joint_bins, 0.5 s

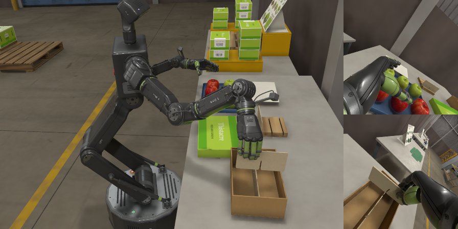R joints 56 55 6 60 -8 -100 45, 407 -749 1035, -1 -8 -100, -7 -99 8, 0, tips 16 40 124, 22 54 125, 5 52 124, -12 50 121, -27 51 109. L joints -3 36 -10 132 43 -30 71, 440 108 994, 31 -92 -22, -94 -28 -18, 96, tips 15 12 123, 21 -106 124, 4 -106 125, -13 -107 122, -28 -104 102. Torso joints 392. Base. Camera 77 -1564 1693, 7 86 -50, 99 -11 -5

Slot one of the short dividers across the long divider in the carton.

124 128 133 119 129 133 132 0 128 128 128 128 128 128 128 128 128 128 128 128 128 128 128 128 128 128 128 128 128 128 255 128 128 128 128 128 128 128 128 128 128 128 128 128 128 128 128 128 128 128
